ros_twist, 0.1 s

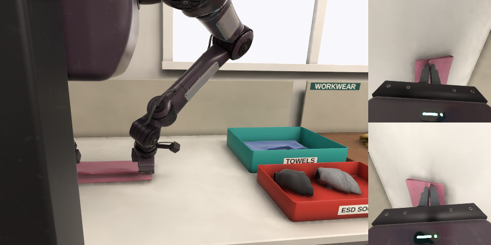R 374 -144 849, 57 0 -82, -82 0 -57, 4. L 373 102 850, 57 0 -82, 82 0 57, 4. Base. Camera -374 -174 1210, 96 -12 -25, -12 -99 2

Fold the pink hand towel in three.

right_twist: {linear: {x: 0.000, y: 0.000, z: 0.000}, angular: {x: 0.00, y: 0.00, z: 0.00}}
right_gripper: {position: 0.000}
left_twist: {linear: {x: 0.000, y: 0.000, z: 0.000}, angular: {x: 0.00, y: 0.00, z: 0.00}}
left_gripper: {position: 0.000}
cmd_vel: {linear: {x: 0.000, y: 0.000}, angular: {z: 0.00}}
